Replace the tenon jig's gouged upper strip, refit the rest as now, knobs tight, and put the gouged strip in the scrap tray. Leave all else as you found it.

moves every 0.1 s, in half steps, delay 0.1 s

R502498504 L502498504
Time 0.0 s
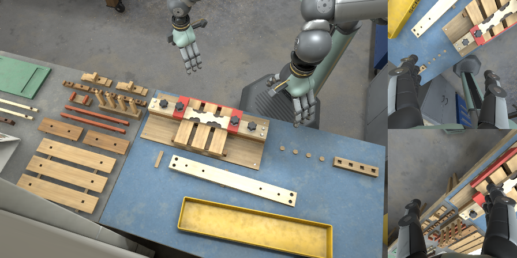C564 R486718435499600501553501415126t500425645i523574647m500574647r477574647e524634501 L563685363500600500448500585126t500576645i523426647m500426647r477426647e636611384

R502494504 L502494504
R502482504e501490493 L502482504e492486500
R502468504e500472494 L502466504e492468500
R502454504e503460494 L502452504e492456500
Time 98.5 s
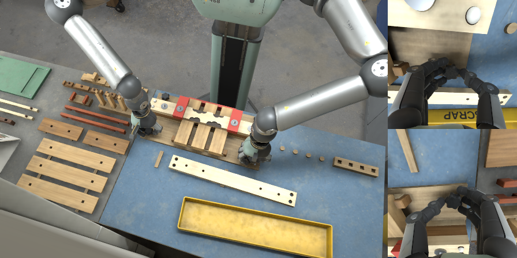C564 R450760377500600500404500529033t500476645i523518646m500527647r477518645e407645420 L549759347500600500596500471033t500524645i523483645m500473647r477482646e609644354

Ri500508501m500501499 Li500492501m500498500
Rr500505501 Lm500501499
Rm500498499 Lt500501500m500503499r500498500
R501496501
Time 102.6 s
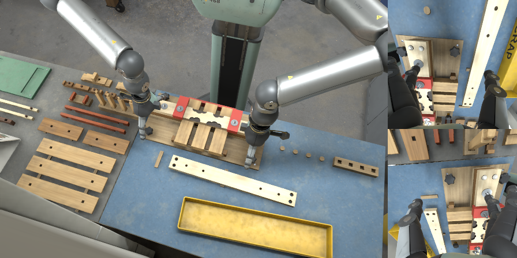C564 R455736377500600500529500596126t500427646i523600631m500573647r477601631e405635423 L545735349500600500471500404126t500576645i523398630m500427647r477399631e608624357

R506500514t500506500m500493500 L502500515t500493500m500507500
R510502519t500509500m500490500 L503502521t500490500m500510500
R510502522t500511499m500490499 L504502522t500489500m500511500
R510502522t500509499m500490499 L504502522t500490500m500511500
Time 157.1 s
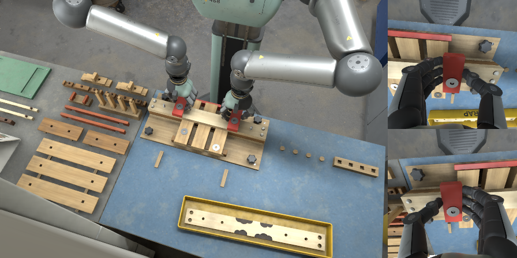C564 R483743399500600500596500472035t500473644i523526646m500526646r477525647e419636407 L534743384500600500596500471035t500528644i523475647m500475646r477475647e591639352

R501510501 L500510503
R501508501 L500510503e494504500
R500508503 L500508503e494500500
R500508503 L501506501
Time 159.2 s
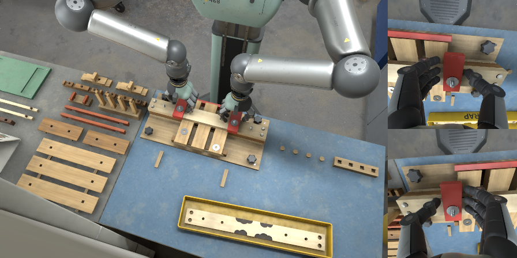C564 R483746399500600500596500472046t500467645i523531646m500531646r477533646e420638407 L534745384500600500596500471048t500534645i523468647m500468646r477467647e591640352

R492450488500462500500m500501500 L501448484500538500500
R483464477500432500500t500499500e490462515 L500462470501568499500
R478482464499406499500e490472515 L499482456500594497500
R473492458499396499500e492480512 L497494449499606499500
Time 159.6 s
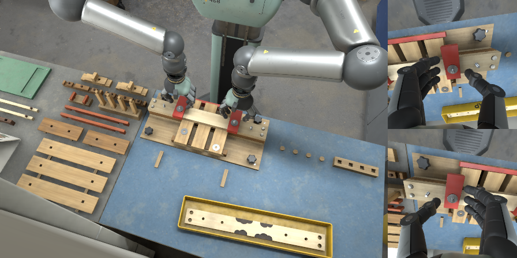C564 R481737396500600500600500500047t500467645i523531646m500532646r477532646e418631410 L534737380500600500583500445048t500534645i523467647m500468646r477467647e594633353

R472494456500394500500e496484507 L497496449500608500500
R473494458500392500500e497484506 L499494451500608500500
R476494460499396499500e502484504 L502494453501604499500
R481494470499416499500e503484503 L499492462500586500500
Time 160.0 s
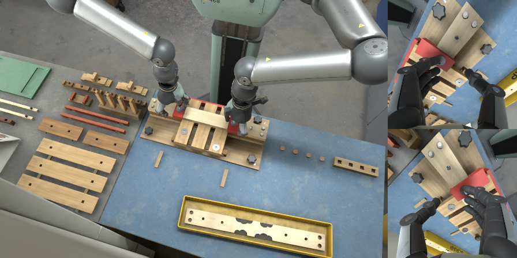C564 R475736386500600500570500571048t500466645i523531646m500532646r477532646e417627412 L534736368500600500519500402048t500534645i523467647m500468646r477467647e596629354

R486496480500438500500 L500494473500562500500
R492498491500466500500 L501498487499532499500
R497498497
L500498503499502501500
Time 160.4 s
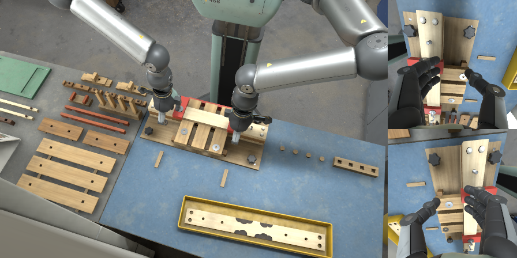C564 R472735380500600501530499596048t500466645i523531646m500532646r477532646e417624412 L533735362500600500472501404048t500534645i523467647m500468646r477467647e597626354

L502498504
L502498504500500500500
hold
Lt500506502i500490502m500494502r500490502
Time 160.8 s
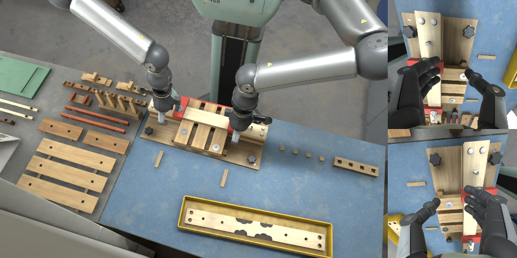C564 R471735380500600500529500596048t500466645i523531646m500532646r477532646e417624412 L534735362500600500471500404048t500534645i523467647m500468646r477467647e597626354

Lt500520504i500470501m500480503r500470501
L501500501t500533503i500446492m500467502r500446492
Lt500533500i500440481m500465499r500441481
Lt500527497i500458482m500475497r500458482
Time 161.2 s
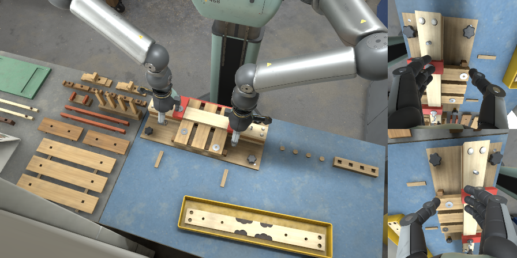C564 R471735380500600500529500596048t500466645i523531646m500532646r477532646e417624412 L533735362500600500471500404080t500549648i523441649m500451650r477441649e597626354

Li500481488r500480488
Lt500508497i500493494r500492494
Lr500497497
Ri500501500
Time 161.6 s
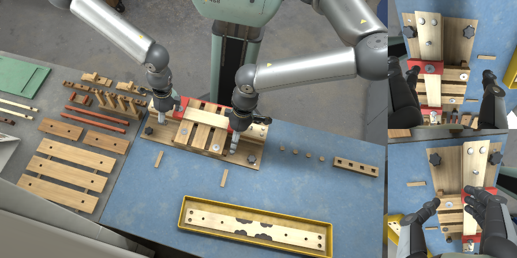C564 R471735380500600500529500596048t500466645i523531646m500532646r477532646e417624412 L534735362500600500471500404126t500574646i523401632m500427647r477400631e597626354

Rt500494502i500512502m500506502r500511502
Rt500480504i500529503m500520503r500529502
Rt500466503i500557491m500533502r500549496
Rt500467500i500555485m500535499r500557483
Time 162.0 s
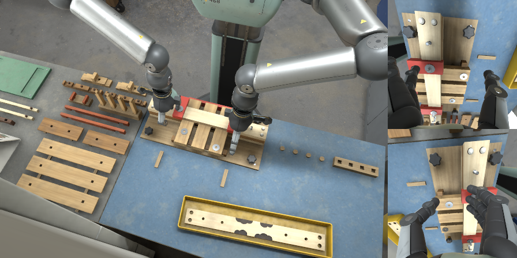C564 R471735380500600500529500596059t500461646i523542649m500538648r477542649e417624412 L533735362500600500471500404126t500575645i523398630m500426647r477398629e597626354

Rt500473497i500542481m500525497r500538485
Rt500484496i500519489
Ri500510492r500510493
Rt500496498r500507494
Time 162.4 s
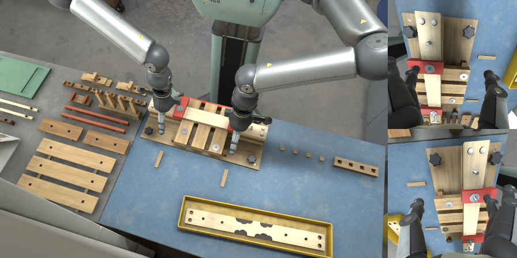C564 R471735380500600500529500596126t500428647i523598633m500572647r477594635e417624412 L533735362500600500471500404126t500575645i523398630m500426647r477398629e597626354

R501498501500498500500t500500499m500499500r500507495 L499498501500502500500t500498500m500502500
R506498500500482500500t500504500m500495500 L494498500500514500500t500495500m500505500
R510500498500466500500t500508500m500492500 L489500498500526500500t500491500m500508500
R511500497499460499500t500510500m500490500 L487500496500532500500t500489500m500510500e477490501
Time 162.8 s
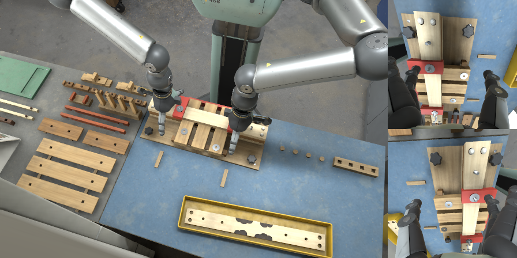C564 R472735380500600501524499597126t500427645i523602629m500571647r477602629e417624412 L533735362500600500467500406126t500573645i523398630m500429647r477398629e596626354

R512500495499460499500t500510499m500490499 L487500496500532500500t500489500m500510500e477490501
R512500495499460501500t500508499m500490499 L486498498500532500500t500491500m500510500
R512500495499458501500t500507499m500490499 L486500498500532500500m500510499
R511498494500458500500t500506500m500490500 L487500496500534500500t500495499m500510499
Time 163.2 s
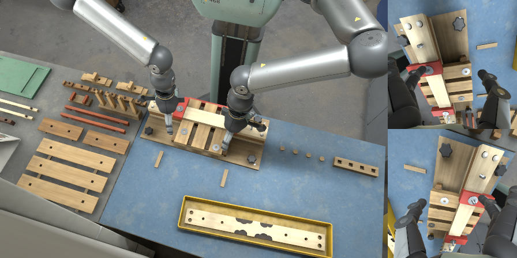C564 R474736379500600500494500600103t500438645i523602629m500559647r477603629e420623410 L530735361500600500445500416103t500561645i523398630m500441647r477398629e592624355

R511498494500460500500t500507500m500489500 L487500496500532500500t500494500m500511500
R511500497499460499500t500507500m500488497e516492491 L486500498500532500500t500493500m500511498
R511500497499460499500t500508500m500488492 L484500497499532501500t500492500m500512493
R511500497500458500500t500508500m500488488 L484498497499532501500t500492500m500512489
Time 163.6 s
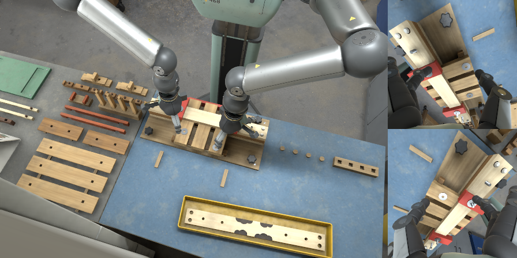C564 R477736377500600500463500593084t500445645i523602629m500546646r477603629e423621408 L527736360500600501426501432084t500555645i523398630m500453646r477398629e589624355

R512500495500460500500t500509499m500489487 L486498498500532500500t500492498m500511486
R512500495500460500500t500509496m500490491 L487500496500532500500t500491496m500510490
R512500495500460500500t500509492m500497495 L487500496500532500500t500491492m500509494
R511500497500460500500t500509490m500497499 L487500496500532500500t500491490m500503498
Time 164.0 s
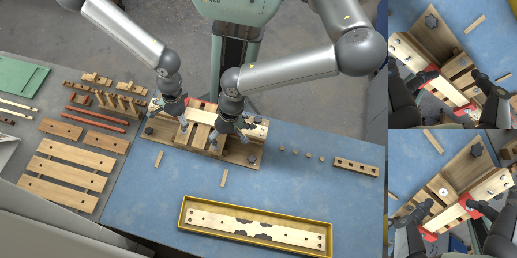C564 R479736376500600500436500577060t500454644i523602629m500531632r477603629e426620406 L523736358500600500412500453060t500546644i523398630m500469632r477398629e585623355

R511498497499460499500t500509487m500497500 L486500498500532500500t500491487m500503499
R511498497499458499500t500510490 L486500498500532500500t500490490
R510500495500458500500t500509494e519490490 L486500498500532500500t500491494e478492504
R511500494500460500500t500499503i500499501m500496498r500499501 L487500496500532500500t500499503m500503500r500501501
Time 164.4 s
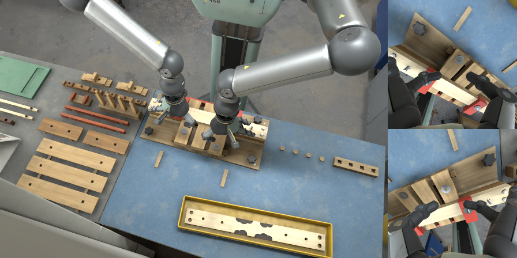C564 R481736375500600500416500554044t500466631i523602629m500527631r477603629e429619404 L520736357500600500403500476043t500534631i523398630m500473630r477398629e582622355

R512500495500460500500t500495503i500501500m500499500r500499500 L489502498500530500500t500501505i500504503m500508498r500503503
R511504497500462500500t500498499 L490506499500526500500t500504501i500499500m500500501r500499500
R510506498500466500500t500503497 L491510498500520500500t500498497m500498501
R507510498500474500500r500501499 L493512499499518501500m500496501r500499499
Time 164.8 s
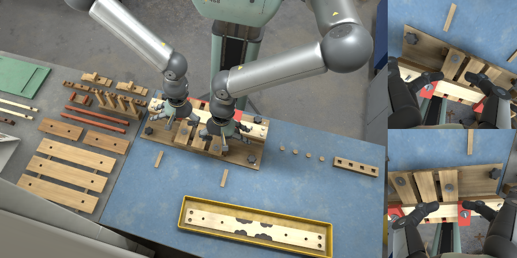C564 R484737373500600500403500526042t500466632i523603629m500525630r477601630e433617402 L517737356500600501400500498037t500532633i523400631m500478629r477398630e577621356

R507516498500478500500 L493514502499516501500
R506524500499486499500t500504500r500501500e500524492 L496520502t500497499
R504528501499494499500e491540492 L500524500r500497498
R500522500e491532495 L501520501t500498500
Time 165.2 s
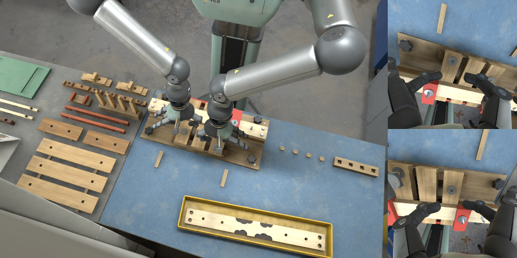C564 R485741372500600500400500509038t500470629i523602630m500526631r477603629e435620400 L516741356500600500400500509038t500530629i523398629m500474631r477400631e575623356

R499512501e498518496 L500510503r500498498
L502504504500500500500
hold
hold
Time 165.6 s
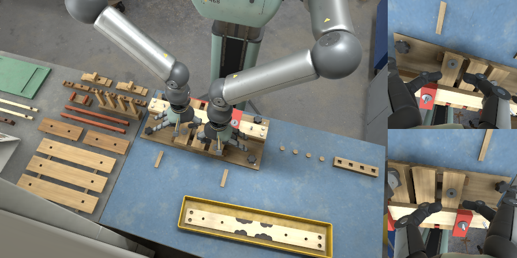C564 R485744372500600500400500509036t500472629i523602630m500526631r477603629e434624400 L516744356500600500400500509037t500528629i523398629m500474631r477397629e574625355

hold
R501508501 L500506500
R503520503 L499520501
R503538503 L500538503
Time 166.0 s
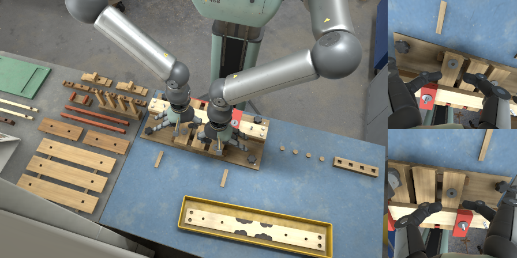C564 R485745372500600500400500509036t500472629i523602630m500526631r477603629e434625400 L516745356500600500400500509036t500528629i523398629m500474631r477397629e574626355

R503550503 L500548503
R501540501 L500540503
R500522503e497528497 L500524503
R500510503e492528500 L500510503
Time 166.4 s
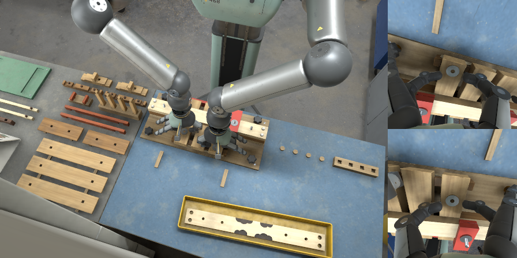C564 R485754372500600500400500509036t500472629i523602630m500526631r477603629e435631397 L515754356500600500400500509036t500528629i523398629m500474631r477397629e572632354

R502504504e494524500 L502504504
Re497512500
R501500501
Rm500501500
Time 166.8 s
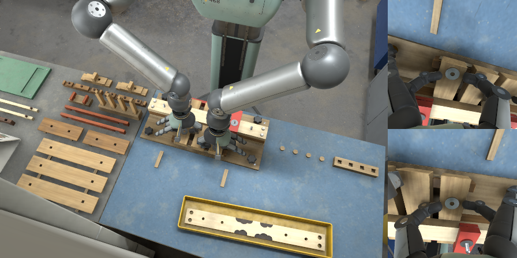C564 R485755372500600500400500509036t500472629i523602630m500525630r477603629e434635398 L515755356500600500400500509036t500528629i523398629m500474630r477397629e572633354

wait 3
L501500501
Rm500501501
L501502501
hold
hold
Rt500502500i500501499m500499501 Lt500499500m500501501
Rt500505500m500495501 Lt500495500m500505501
Rt500509500m500492500 Lt500492500m500508500
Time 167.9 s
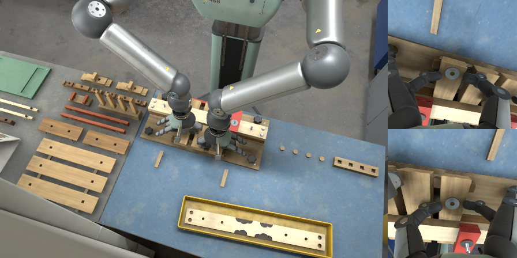C564 R485755372500600500400500509036t500473629i523602630m500526630r477603629e434635398 L515755356500600500400500508036t500528629i523398629m500474630r477397629e572634354

Rt500505500m500495500 Lt500489500m500510500
Rt500501499i500501499m500497499r500499501 L500500503t500499499i500501501m500502499r500501501
Rt500502498i500498502m500495497r500496503 Lt500498499i500505504m500504498r500505505
R500502503t500503498i500494505m500493497r500492506 Lt500498498i500506505m500506497r500506505
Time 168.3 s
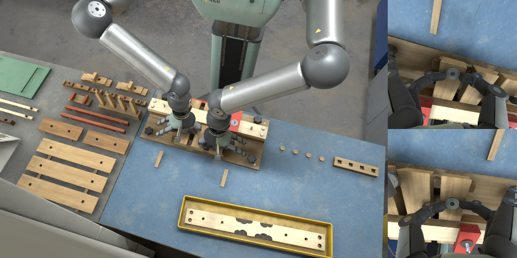C564 R485755372500600500400500509024t500479629i523601631m500520630r477603629e434635398 L515755356500600500400500508021t500521629i523398629m500482630r477397629e572634354

Rt500504498i500492506 Lt500496499i500506505r500506505
Ri500492506m500494498r500494505 L501500501i500506505m500506498r500506505
Rt500505499i500494505m500493498r500493505 Lt500495498i500506505m500507497r500506505
Ri500493504 Li500507505r500507505
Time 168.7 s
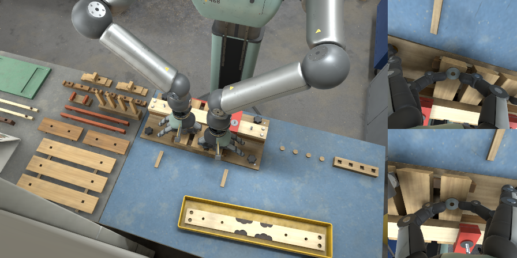C564 R485756372500600500400500509021t500479628i523593637m500518629r477595635e433635398 L515755356500600500400500508021t500521628i523404635m500482629r477404634e572634354

Rr500493504 Li500507504
Ri500498501r500493504 Li500506504
Rr500493504 Li500506504r500504503
Rr500493504 Li500507504r500505503
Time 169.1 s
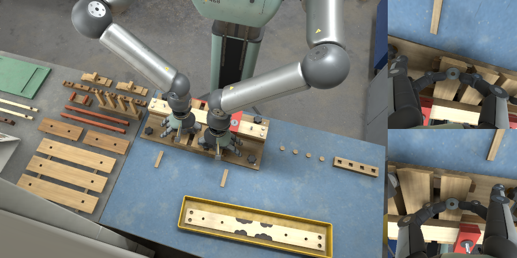C564 R485755372500600500400500509021t500480629i523584643m500518629r477587640e433635398 L515755356500600500400500509021t500521628i523412640m500482629r477411640e572634354

Rr500493503 Li500504502r500504502
Li500501500r500501500
Li500501500r500501500
R500500503 Li500502501r500503502
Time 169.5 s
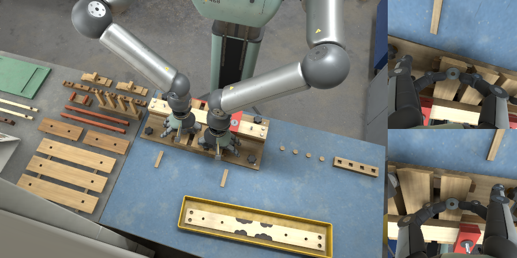C564 R485755372500600500400500509021t500480629i523584643m500518630r477579644e433635398 L515755356500600500400500509021t500521628i523417643m500482629r477415642e572634354

R500498503e493512502 L501498501i500504502r500505502
R501496501e489516503 L501496501
R500494500t500506498m500492497r500499501e492514503 L500494503
R500488503e495504503 L500488503t500495498m500508497r500503501
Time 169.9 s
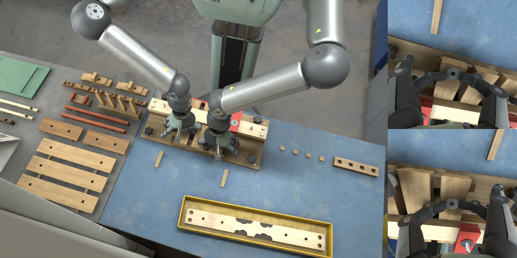C564 R485755372500600500400500509021t500480629i523584643m500518630r477578645e432637398 L516755356500600500400500508021t500521628i523421645m500482629r477420644e572633354

R500484503 L500484503
R503478503 L500478503
R503474503 L501472501
R501468501 L501466501
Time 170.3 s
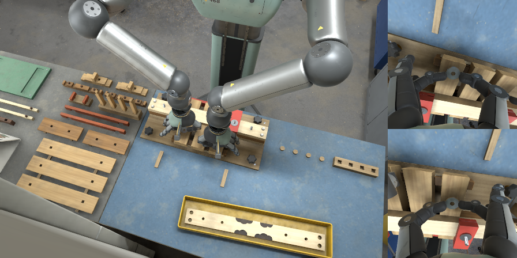C564 R485751372500600500400500509021t500480629i523584643m500518630r477577645e431636399 L515751356500600500400500508021t500521629i523421645m500483630r477422645e572631355

R499462501 L501462501
R497444506500506500500 L504450504500498500500
R495432512500516500500 L507440507500492500500
R484448524501542501500 L522448514500474500500
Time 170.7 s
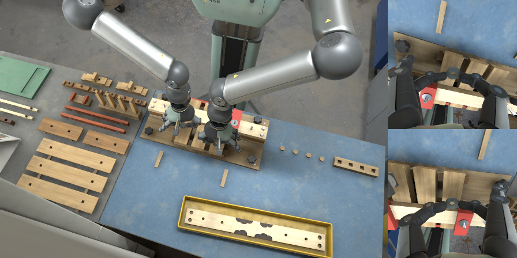C564 R485741373500600499401500512021t500480629i523584643m500518630r477577645e429631401 L516742356499600500400499507021t500521629i523421645m500483630r477422645e575626355

R475472537501568501500 L539466522500454500500
R469490544501584501500 L555484528500438500500
R466496547500590500500e457508534 L561494533500428500500e555504498
R463500550500594500500e455508538 L566498534500422500500
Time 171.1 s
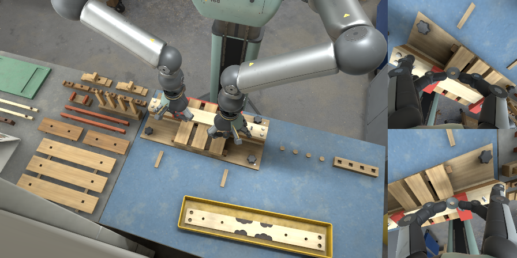C564 R479736381500600500420500560021t500480629i523584643m500518630r477577645e421629407 L525736361499600500405499470021t500521629i523421645m500483630r477422645e585622355

R463500550501598501500 L567498536500422500500
R463500553501600501500 L566500537500422500500
R465500552501598501500 L564502536500422500500
R467504549501594501500e460512542 L563506535501426499500
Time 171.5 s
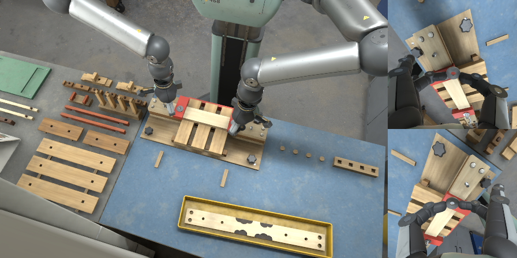C564 R471736391500600500480500598021t500480629i523584643m500518630r477577645e412631416 L539736369500600500437499422021t500521629i523421645m500483630r477422645e598624355

R470508543501584501500e471510536 L554508529500436500500
R482510527501552501500 L534510516500460500500
R494510510 L513510506
R499508501 L501506501
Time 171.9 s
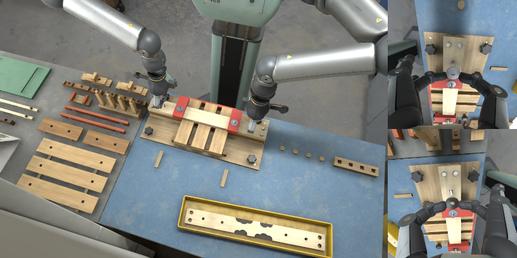C564 R466738399500600500529500596021t500480629i523584643m500518630r477577645e405634424 L548738373500600500471500404021t500521629i523421645m500483630r477422645e609627356

R500504500 L499504501
hold
hold
hold
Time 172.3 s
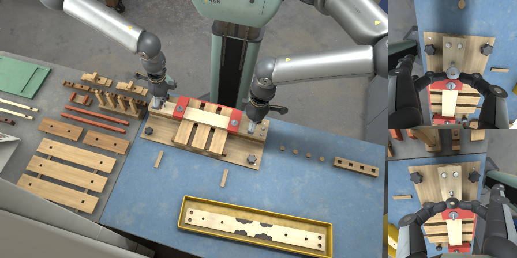C564 R465739398500600501529499596021t500480629i523584643m500518630r477577645e405634423 L548739373500600500471500404021t500521629i523421645m500483630r477422645e608628356

hold
Rt500505497m500491495
L501504501
R500500500 L500506503
R500504500 L500504503
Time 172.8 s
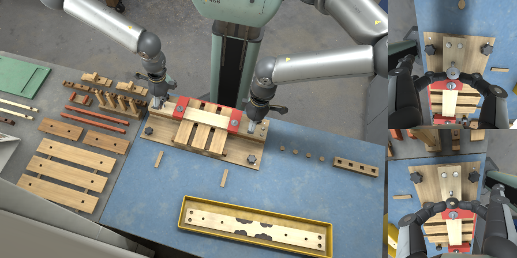C564 R466739398500600501529499596021t500480629i523584643m500518630r477577645e405634423 L548739373500600500471500404021t500521629i523421645m500483630r477422645e608628356

R500508500
R500508503497500500500 L501504501
R500508503 L501508501
R502510504 L500510503e494502497
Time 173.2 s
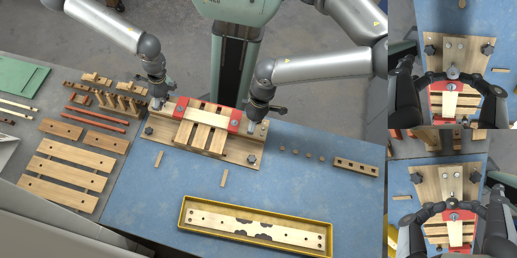C564 R465740398500600500529500596021t500480629i523584643m500518630r477577645e405635423 L548740373500600500471500404021t500521629i523421645m500483630r477422645e608629356

R501510501 L500510503
R501510501 L501510501
R501510501 L501510501
R500508503 L501508501
